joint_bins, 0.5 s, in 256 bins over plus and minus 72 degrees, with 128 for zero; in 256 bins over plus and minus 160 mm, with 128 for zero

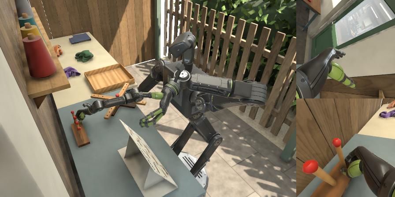R joints 30 22 -7 63 -8 -43 98, 674 -416 41, 69 22 -69, 29 -96 -1, 7, tips 15 31 124, 16 62 125, 6 43 74, -10 40 67, -21 39 59. L joints 5 129 30 118 -112 63 1, 487 334 648, 97 -26 -2, -24 -91 33, 96, tips 15 12 123, 21 -106 124, 4 -106 125, -13 -107 122, -28 -104 102. Torso joints 457. Base. Camera 735 892 1151, -36 -71 -60, -88 47 -2

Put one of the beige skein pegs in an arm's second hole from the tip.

128 128 128 128 128 128 128 0 129 138 125 130 118 124 128 127 125 128 128 125 128 128 125 128 128 128 128 128 128 128 255 128 128 128 128 128 128 128 128 128 128 128 128 128 128 128 128 128 128 128
